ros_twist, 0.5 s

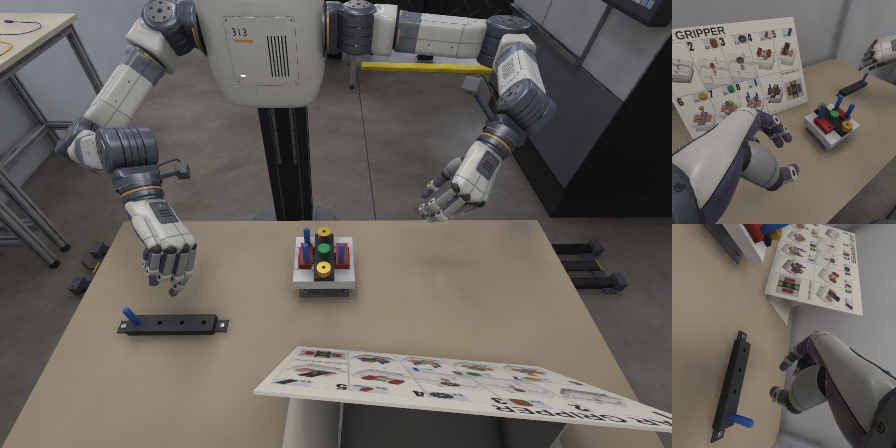R 669 -119 118, 54 -28 -80, 47 89 1, 14, tips 15 26 124, 15 67 126, 7 43 74, -10 41 66, -22 39 59. L 529 334 165, -15 -56 -82, -97 25 0, 32, tips 15 -23 124, 24 -71 125, 6 -71 125, -10 -40 66, -21 -39 59. Camera 980 152 607, -67 2 -74, 2 100 1

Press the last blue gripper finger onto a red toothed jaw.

right_twist: {linear: {x: 0.033, y: -0.131, z: -0.057}, angular: {x: 0.00, y: 0.01, z: -0.41}}
right_gripper: {position: 0.014}
right_thumb: {thumb_x: 0.000, thumb_y: 0.000, thumb_z: 0.000}
right_index: {index_x: 0.000, index_y: 0.000, index_z: 0.000}
right_middle: {middle_x: 0.000, middle_y: 0.000, middle_z: 0.000}
right_ring: {ring_x: 0.000, ring_y: 0.000, ring_z: 0.000}
right_little: {little_x: 0.000, little_y: 0.000, little_z: 0.000}
left_twist: {linear: {x: 0.000, y: 0.000, z: 0.000}, angular: {x: 0.00, y: 0.00, z: 0.00}}
left_gripper: {position: 0.032}
left_thumb: {thumb_x: 0.000, thumb_y: 0.000, thumb_z: 0.000}
left_index: {index_x: 0.000, index_y: 0.000, index_z: 0.000}
left_middle: {middle_x: 0.000, middle_y: 0.000, middle_z: 0.000}
left_ring: {ring_x: 0.000, ring_y: 0.000, ring_z: 0.000}
left_little: {little_x: 0.000, little_y: 0.000, little_z: 0.000}
